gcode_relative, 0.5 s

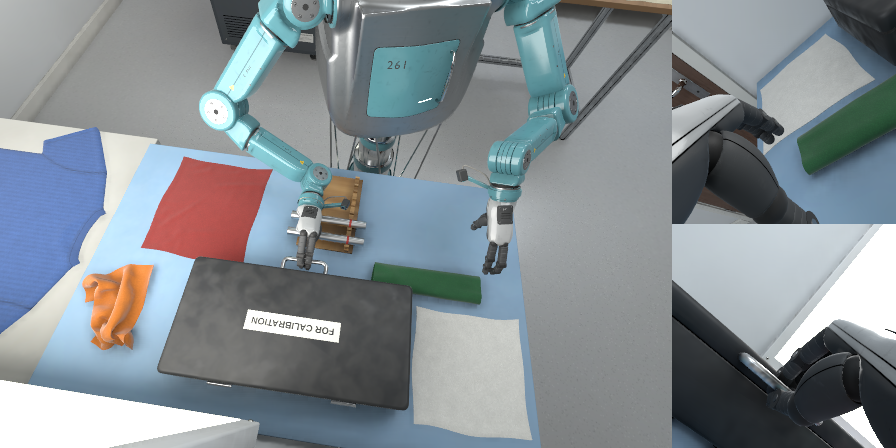R 466 -318 927, 77 -28 -58, 54 -20 82, 0, tips 15 44 123, 20 51 124, 5 50 123. L 512 98 946, 8 -1 -100, -99 14 -8, 96, tips 15 12 123, 21 -106 124, 4 -107 125. Base. Camera 758 -332 1683, -45 12 -89, 20 98 3

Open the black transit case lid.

T1 G91 G1 X6.4 Y15.1 Z0.1 A0.1 B0.0 C0.7 S0.0
M100 (base) -3.7 -11.5 -0.6
